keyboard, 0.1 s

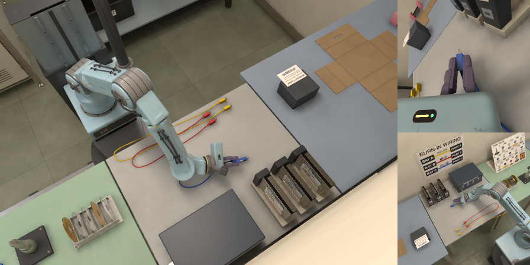R 98 1061 409, 93 31 18, 5 40 -92, 11. Base. Camera 1981, -3 89 45, 100 3 0

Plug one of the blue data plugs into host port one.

> a6 r2 s4 i3 e2 l1 x10
